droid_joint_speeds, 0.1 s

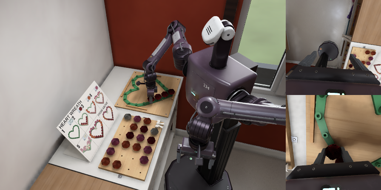R joints 78 122 -126 122 -46 -17 -66, 137 -460 29, 0 0 -100, -54 -84 0, 49. L joints 165 49 -141 125 -78 42 -165, 370 258 384, 0 0 -100, 72 -70 0, 110. Torso joints 803. Base. Camera 768 614 1213, -34 -65 -67, -87 50 -4

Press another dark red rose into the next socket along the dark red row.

[-0.06, 0.11, 0.17, 0.12, -0.12, 0.01, 0.02, 0.46, 0.02, 0.03, -0.02, 0.01, -0.01, -0.01, -0.02, 0.00, 0.001, 0.000, 0.000, 0.00]
